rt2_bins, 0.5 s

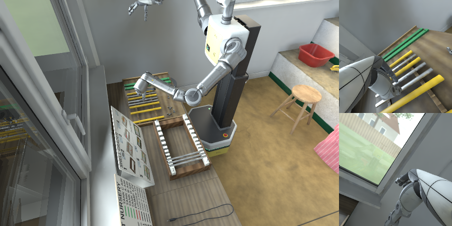R 589 -355 492, 43 0 -90, 89 -15 43, 104, tips 9 -10 133, 25 112 135, 7 113 135, -11 113 131. L 675 71 62, 0 0 -100, 2 100 0, 6, tips 16 -35 134, 17 -66 136, 6 -47 80, -11 -43 71. Base. Camera 810 1207 1101, -20 -66 -73, -96 28 0

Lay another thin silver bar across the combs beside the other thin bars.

0 128 128 128 128 128 128 0 128 128 128 128 128 128 128 128 128 128 128 128 128 127 126 128 128 128 240 128 128 128 128 128 128 128 128 128 128 128 128 128 128 128
